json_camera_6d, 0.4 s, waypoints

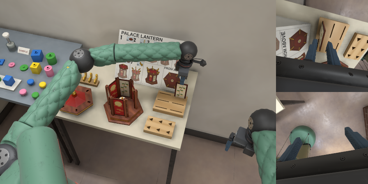R 379 225 964, 2 63 78, 87 38 -33, 110. L 234 -61 1411, 1 63 78, -30 74 -60, 24. Base. Camera 1236, -2 -63 -78
{"right": {"position": [0.379, 0.225, 0.964], "rotation": [0.499, -0.677, 0.541, 0.867, 0.378, -0.325], "gripper": 0.110}, "left": {"position": [0.234, -0.061, 1.411], "rotation": [0.954, 0.225, -0.198, -0.300, 0.744, -0.598], "gripper": 0.024}, "base": [0.000, 0.000, 0.000]}

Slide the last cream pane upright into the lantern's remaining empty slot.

{"right": {"position": [0.379, 0.224, 0.964], "rotation": [0.499, -0.677, 0.542, 0.867, 0.379, -0.325], "gripper": 0.110}, "left": {"position": [0.235, -0.023, 1.462], "rotation": [0.954, 0.219, -0.205, -0.299, 0.744, -0.597], "gripper": 0.024}, "base": [0.000, 0.000, 0.000]}
